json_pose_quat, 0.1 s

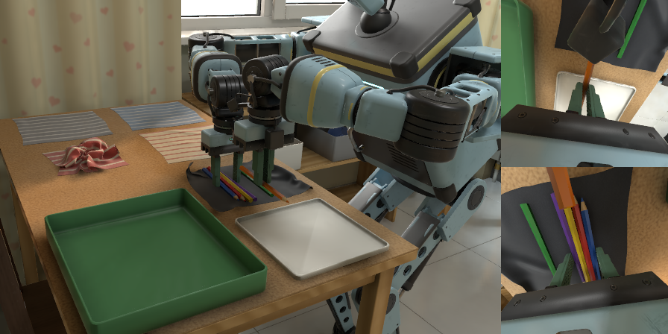R 498 -62 17, 0 1 -100, 100 -2 0, 43. L 506 96 88, -1 1 -100, -100 1 1, 10. Base. Camera 1028 847 506, -50 -77 -40, -85 53 5
{"right": {"position": [0.498, -0.062, 0.017], "rotation": [0.004, -0.713, -0.702, -0.007], "gripper": 0.043}, "left": {"position": [0.506, 0.096, 0.088], "rotation": [0.001, 0.703, -0.711, -0.008], "gripper": 0.010}, "base": [0.000, 0.000, 0.000]}

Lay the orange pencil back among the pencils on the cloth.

{"right": {"position": [0.492, -0.062, 0.017]}, "left": {"gripper": 0.007}}
